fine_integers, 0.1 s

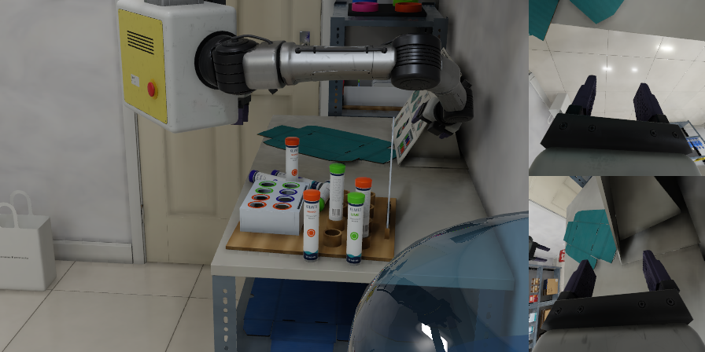R 621 -237 1000, 30 81 -51, 69 -55 -47, 75. L 322 265 941, -8 -9 -99, -67 -73 12, 60. Base. Camera -741 -1607 1528, 49 80 -34, 85 -52 0
62110,-23681,99967,-21004,-6943,-7930,7482,32183,26478,94075,28223,-10922,-602,5987,0,0,0

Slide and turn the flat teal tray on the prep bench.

62660,-22580,99117,-21004,-6943,-7930,6782,32183,26478,94078,28223,-10922,-602,5987,2,0,-4
